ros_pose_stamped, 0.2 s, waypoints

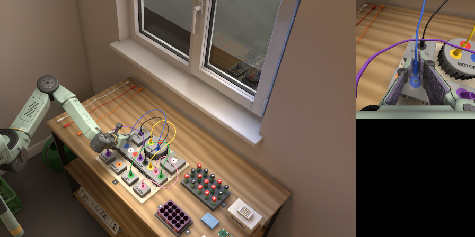R 737 -121 871, 76 22 -61, 28 -96 0, 12. Base. Camera 74 -1058 2170, 52 47 -71, 71 -71 4
pose: {position: {x: 0.7366, y: -0.1212, z: 0.8709}, orientation: {x: -0.889, y: -0.127, z: -0.435, w: 0.061}}
gripper: {position: 0.0119}
base: {forward: 0.0000, left: 0.0000, turn_left: 0.000}

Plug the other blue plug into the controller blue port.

pose: {position: {x: 0.7318, y: -0.1230, z: 0.8599}, orientation: {x: -0.889, y: -0.127, z: -0.435, w: 0.061}}
gripper: {position: 0.0097}
base: {forward: 0.0004, left: -0.0002, turn_left: 0.000}
